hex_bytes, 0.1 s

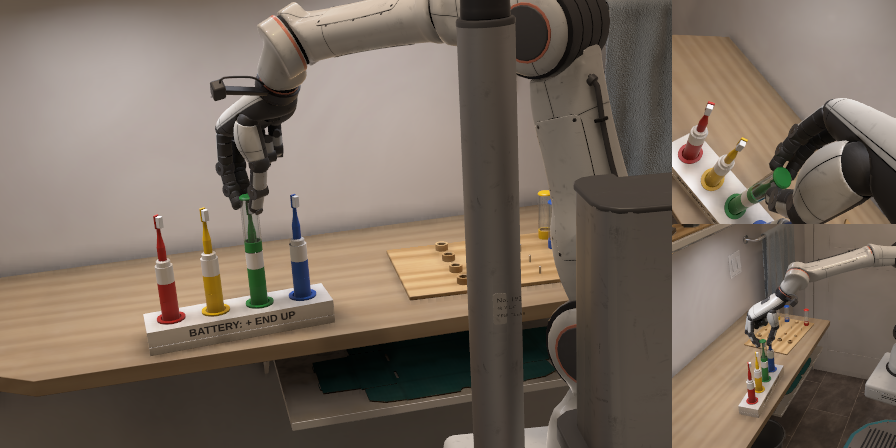R -171 420 1432, -3 100 1, -54 -3 84, 19, tips 22 46 176, 34 86 178, 9 85 177, -14 60 80, -31 59 73. Camera 639, -3 31 95, 100 8 0

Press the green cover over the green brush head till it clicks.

80D7FA82D800800800FA9800800800800800800800800800800800800800800800
